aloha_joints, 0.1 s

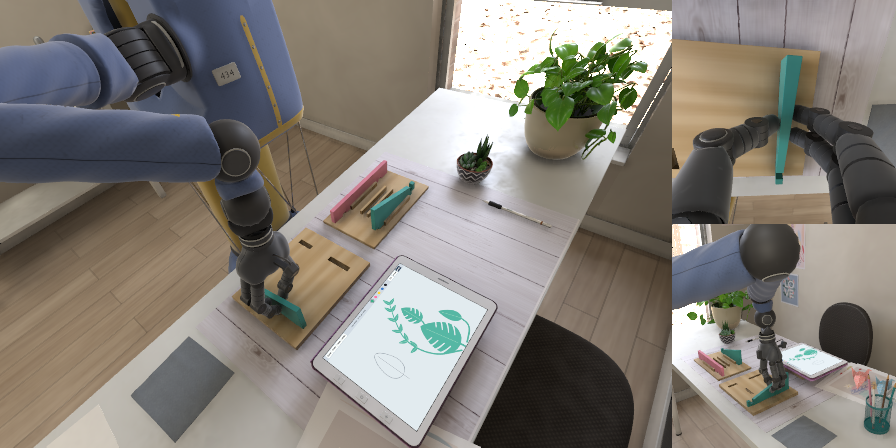R joints 122 52 -132 128 -71 3 -113, 590 -348 60, 1 -8 -100, 5 -100 8, 10, tips 0 -16 176, 15 16 178, -15 16 178. Torso joints 547. Base. Camera 1013 -506 698, -53 45 -72, 73 67 -12
[2.127, 0.909, -2.296, 2.239, -1.237, 0.053, -1.973, 0.06, 0.000, -0.016, 0.176, 0.015, 0.016, 0.178, -0.015, 0.016, 0.178, 0.547, 0.000, 0.000, 0.000]

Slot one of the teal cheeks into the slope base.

[2.126, 0.909, -2.296, 2.239, -1.236, 0.053, -1.973, 0.11, 0.000, -0.020, 0.176, 0.015, 0.020, 0.178, -0.015, 0.020, 0.178, 0.547, 0.000, 0.000, 0.000]
